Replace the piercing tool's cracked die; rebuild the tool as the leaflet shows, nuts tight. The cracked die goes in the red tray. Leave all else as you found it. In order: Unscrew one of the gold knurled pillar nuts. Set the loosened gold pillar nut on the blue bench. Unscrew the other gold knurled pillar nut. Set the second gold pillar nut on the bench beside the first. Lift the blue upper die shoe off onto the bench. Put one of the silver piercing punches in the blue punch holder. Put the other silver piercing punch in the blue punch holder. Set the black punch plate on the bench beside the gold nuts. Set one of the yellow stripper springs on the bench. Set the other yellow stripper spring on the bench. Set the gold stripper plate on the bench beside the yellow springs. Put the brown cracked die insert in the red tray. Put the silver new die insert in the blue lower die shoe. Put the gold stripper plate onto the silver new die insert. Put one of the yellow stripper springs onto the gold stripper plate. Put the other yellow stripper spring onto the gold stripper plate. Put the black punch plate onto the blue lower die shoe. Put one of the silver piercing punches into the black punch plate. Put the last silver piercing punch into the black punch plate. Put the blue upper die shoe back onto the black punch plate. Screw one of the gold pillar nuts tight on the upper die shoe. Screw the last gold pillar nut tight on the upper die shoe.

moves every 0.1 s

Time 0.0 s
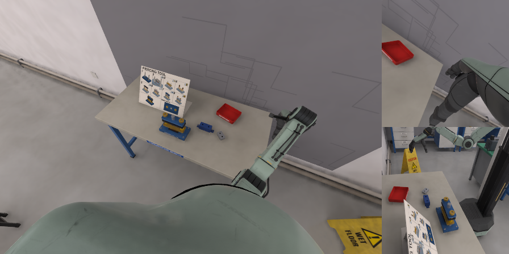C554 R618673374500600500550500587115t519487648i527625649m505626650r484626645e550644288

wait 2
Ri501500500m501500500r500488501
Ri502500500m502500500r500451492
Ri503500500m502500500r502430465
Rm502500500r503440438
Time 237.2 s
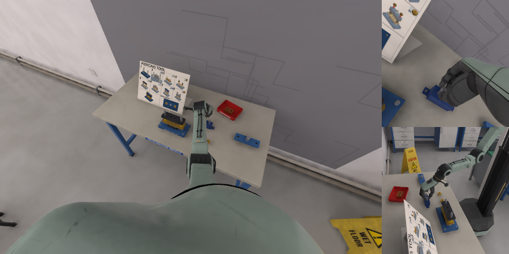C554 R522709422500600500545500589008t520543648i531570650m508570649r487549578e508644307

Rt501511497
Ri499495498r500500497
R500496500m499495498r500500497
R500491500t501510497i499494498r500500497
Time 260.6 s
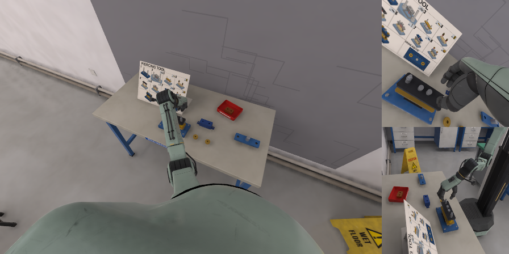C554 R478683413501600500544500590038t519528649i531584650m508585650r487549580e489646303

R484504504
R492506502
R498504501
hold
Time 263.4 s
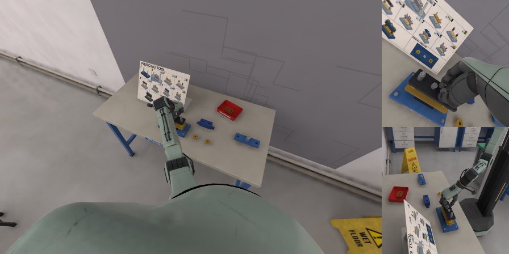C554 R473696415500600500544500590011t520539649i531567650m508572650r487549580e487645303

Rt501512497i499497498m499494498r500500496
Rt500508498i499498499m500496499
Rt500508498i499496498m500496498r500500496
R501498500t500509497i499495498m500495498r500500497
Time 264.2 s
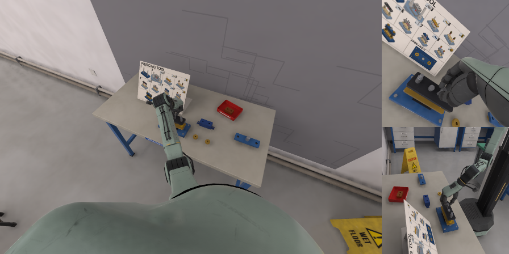C554 R473689414500600500544500590007t520542648i531567649m508571649r487549572e487645303

R500472499t501510498m500494498r500501497
R500474500t501512496i499495498m499493497r500501497
R500481501t501514496i499494498
R500490501m499492497r500501498
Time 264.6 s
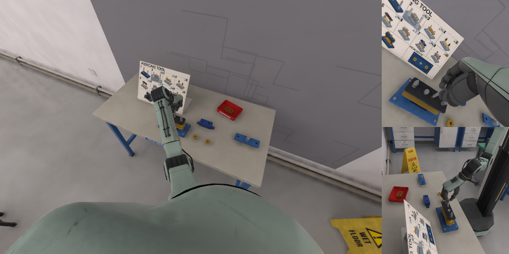C554 R473679415500600500544500590006t520543648i531566649m507571650r487551568e487644305

R500499500r500501499
R500506500t501513496m500491496
R500506500
hold
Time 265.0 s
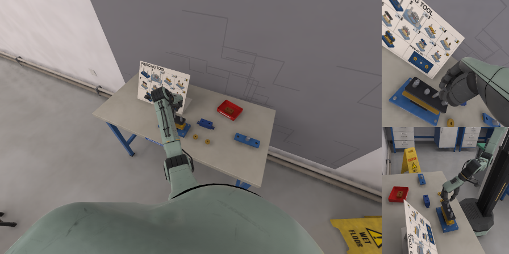C554 R473681415500600500544500590006t520544648i531566649m507570650r487551568e487644305

hold
R500501499501500499500
R500502499502499498500
R499504500
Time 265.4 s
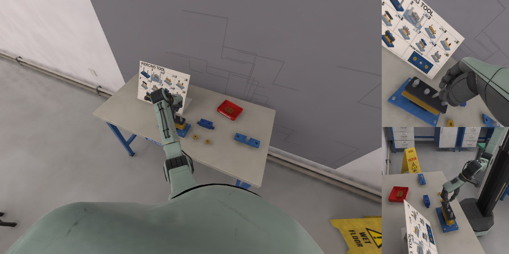C554 R473682415502600502543498590006t520543648i531566649m507570650r487551568e487644304

R499504500500500499500
R500505500
R500504500
hold
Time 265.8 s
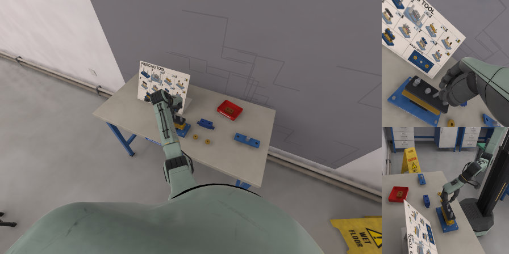C554 R473684414503600501543498590006t520543648i531566649m507570650r487551568e486645304

Rt499508497i499497499m500493497
hold
R500500500
hold
hold
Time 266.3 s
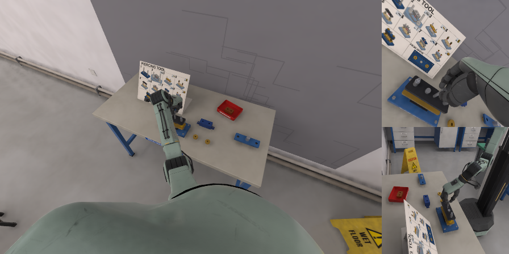C554 R473684415503600501543498590006t519543648i531566649m508570650r487551568e486645304

R500504500
R500508500
R500513500
R500516500
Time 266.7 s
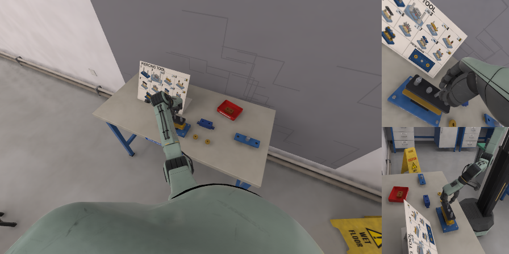C554 R473686415503600501543498590006t519543648i531566649m508570650r487551568e486645303

R500517500
R500516499
R500512499
R500508500
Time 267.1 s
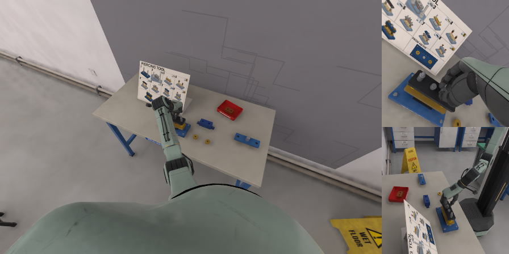C554 R473694414503600501543498590006t519543648i531566649m508570650r487551568e487646302

R500506500
R501505500
hold
hold
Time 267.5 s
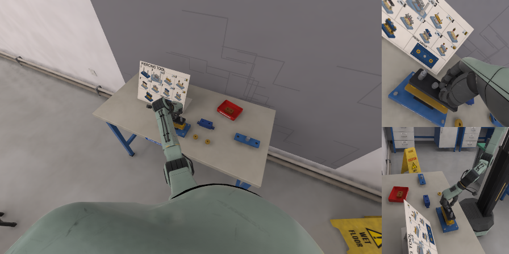C554 R473696415503600501543498590006t519542648i531566649m508570649r487551568e487646302

hold
R500500500t500505499i500499500m500497499
Rt500501500i500500501m500499500
Rt500499500i500501500m500501500
hold
Rt500499499i500501499m500501499
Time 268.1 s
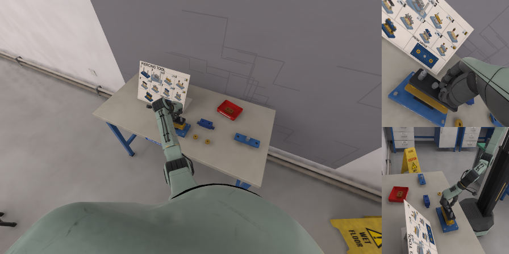C554 R473696415503600501543498590010t519541648i531567649m508571650r487551568e487646302

R500499500t500499500i500502500m500501500
R500494500t500495500i500506500m500505500r500500501
R501487500t500490500i500512500m500509500r500498506
R502479499t500488500i500514500m500511500r500499506
